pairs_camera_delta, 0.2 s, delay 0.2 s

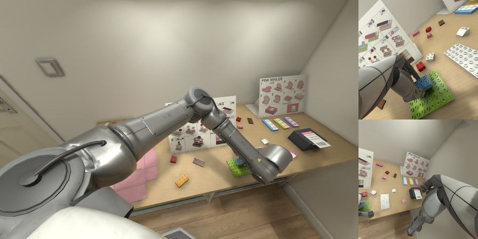R 534 -7 314, 0 75 66, 48 -58 66, 104, tips 9 -10 133, 25 112 135, 7 113 135, -11 113 131. L 340 217 654, 0 75 66, 19 65 -74, 14, tips 15 -29 134, 17 -70 135, 7 -48 68, -11 -46 60. Base. Head 29 41. Camera 639, 0 -75 -66

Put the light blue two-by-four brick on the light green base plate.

R: position x=+0 y=+0 z=+0 rotation rx=+0.0 ry=+0.1 rz=-0.1 | L: position x=-3 y=+8 z=+8 rotation rx=+0.0 ry=+0.3 rz=-0.3 grip=-14 thumb thumb_x=+1 thumb_y=-29 thumb_z=-10 index index_x=+5 index_y=+29 index_z=-11 middle middle_x=+0 middle_y=+0 middle_z=+0 ring ring_x=+0 ring_y=+0 ring_z=+0 | base forward=+0 left=+0 turn_left=+0.0 | head pan=-0.1 tilt=+0.0
